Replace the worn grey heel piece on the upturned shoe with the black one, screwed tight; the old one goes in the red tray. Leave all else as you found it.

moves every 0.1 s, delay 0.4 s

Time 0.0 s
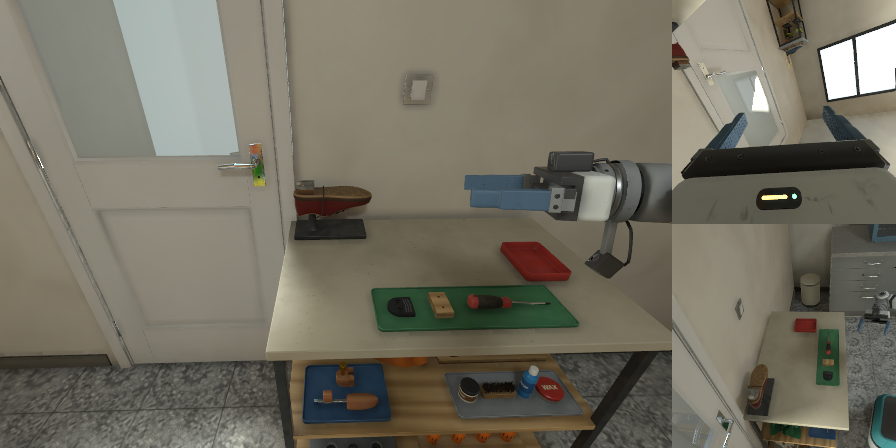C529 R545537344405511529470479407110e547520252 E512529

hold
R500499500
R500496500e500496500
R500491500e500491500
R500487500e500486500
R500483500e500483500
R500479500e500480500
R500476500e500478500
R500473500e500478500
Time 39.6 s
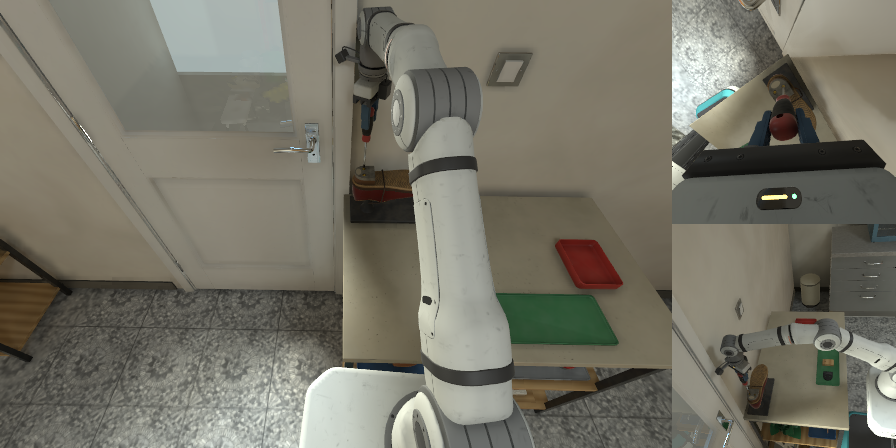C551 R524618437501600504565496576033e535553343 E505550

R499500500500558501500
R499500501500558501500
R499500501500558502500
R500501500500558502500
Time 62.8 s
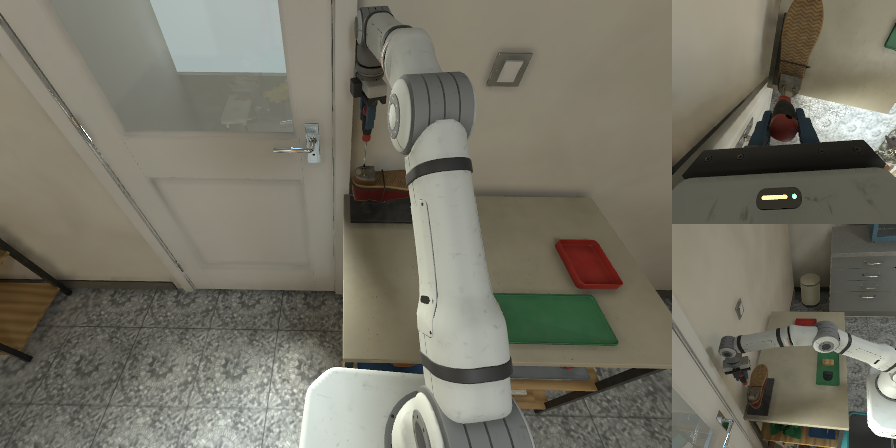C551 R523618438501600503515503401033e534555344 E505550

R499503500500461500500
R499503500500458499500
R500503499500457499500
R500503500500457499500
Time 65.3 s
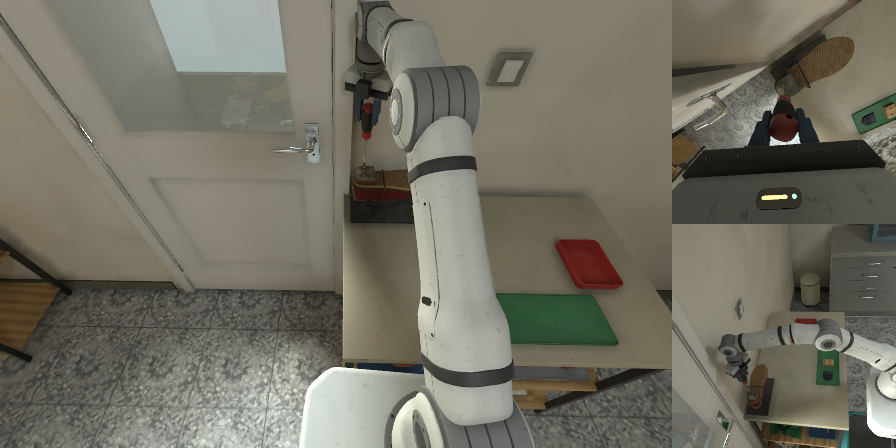C551 R523615434501600503580501439033e534550340 E505550

R500504500500544501500
R500503500500529501500
hold
hold
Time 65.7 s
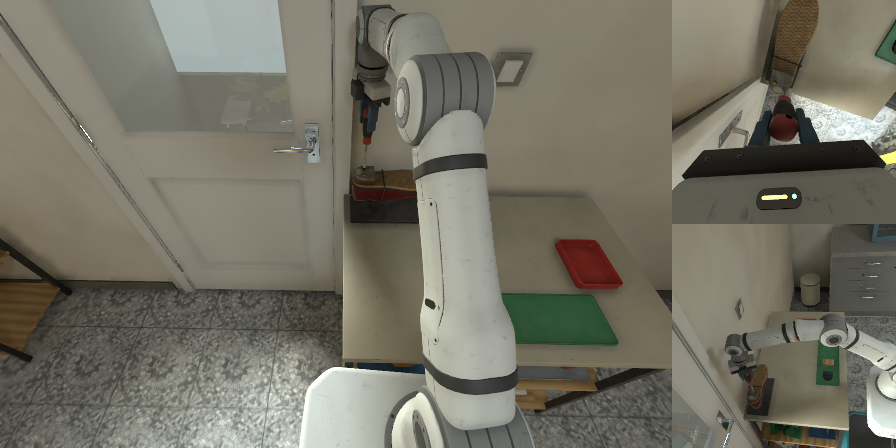C551 R523616430500600502523502403033e534547337 E505550

R500499499500500500500
hold
R500500500
R499501501501500499500
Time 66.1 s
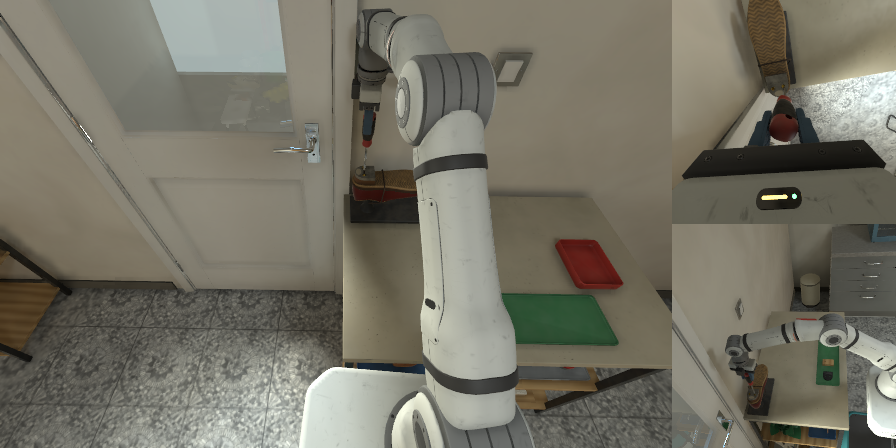C551 R523617430500600502490502401033e535547338 E505550

R499502501501500498500
R499503500
R500504500
R500506500
R500508500500496500500
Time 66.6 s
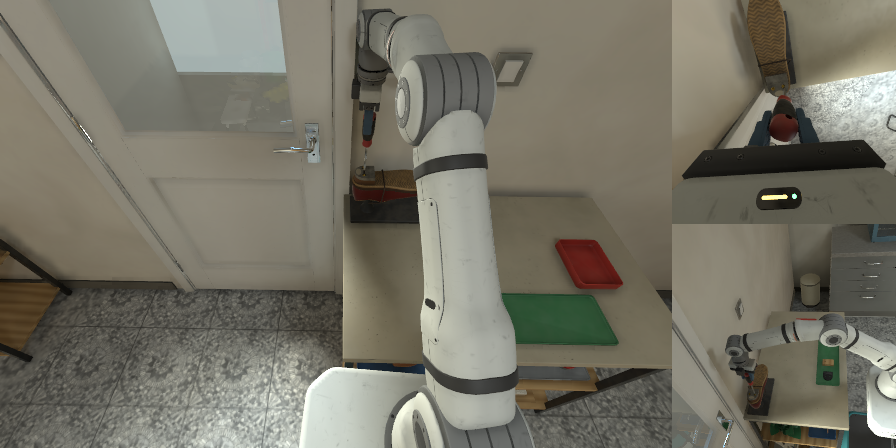C551 R522618430501600503490503401033e534547338 E505550

R500506499500475499500
R500504498500453499500
R500504499500440498500
R501504499500437498500
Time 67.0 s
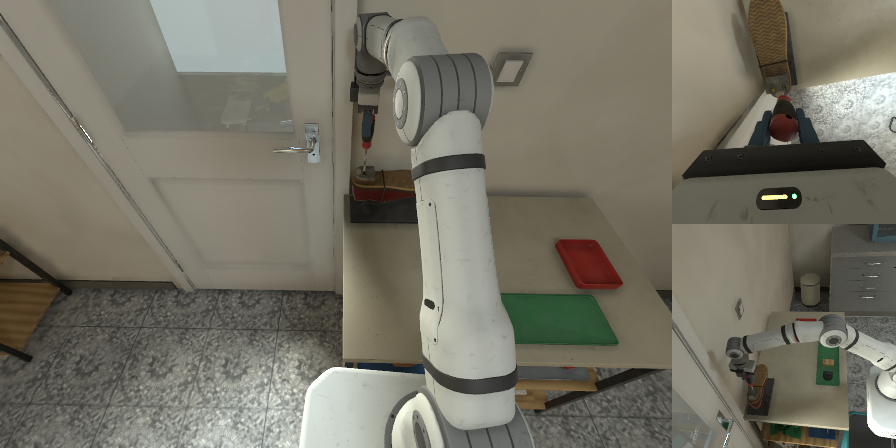C551 R522620431502600503490503401033e534547338 E505550

R501503499500436498500
R501503499500436498500
R501503500500436498500
R501503501500436498500
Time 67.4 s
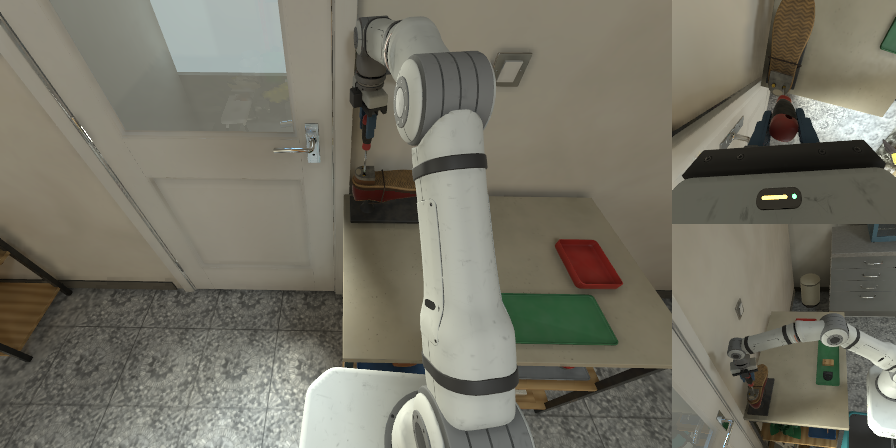C551 R522620430502600504553503415033e534546337 E505550

R502503501500436499500
R502503501500436499500
R501503501500437499500
R500503502500437498500
